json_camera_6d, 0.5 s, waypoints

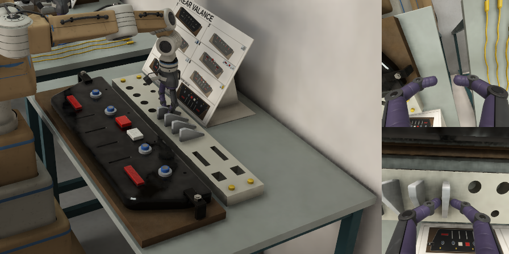R -76 -59 1980, -4 85 52, -50 -47 73, 17, tips 0 -17 146, 0 17 147. L -468 -337 2215, -4 85 52, -34 -50 79, 26, tips 0 22 130, 0 -21 130. Base. Camera 1031, 4 -85 -52
{"right": {"position": [-0.076, -0.059, 1.980], "rotation": [-0.867, 0.232, -0.442, -0.497, -0.467, 0.731], "gripper": 0.017, "thumb": [0.000, -0.017, 0.146], "index": [0.000, 0.017, 0.147]}, "left": {"position": [-0.468, -0.337, 2.215], "rotation": [-0.940, 0.150, -0.306, -0.339, -0.504, 0.795], "gripper": 0.026, "thumb": [0.000, 0.022, 0.130], "index": [0.000, -0.021, 0.130]}, "base": [0.000, 0.000, 0.000]}

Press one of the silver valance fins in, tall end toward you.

{"right": {"position": [-0.076, -0.056, 1.983], "rotation": [-0.867, 0.234, -0.440, -0.497, -0.467, 0.731], "gripper": 0.000, "thumb": [0.000, -0.005, 0.143], "index": [0.000, 0.003, 0.142]}, "left": {"position": [-0.468, -0.337, 2.215], "rotation": [-0.940, 0.148, -0.306, -0.339, -0.500, 0.797], "gripper": 0.026, "thumb": [0.000, 0.022, 0.130], "index": [0.000, -0.021, 0.131]}, "base": [0.000, 0.001, 0.000]}
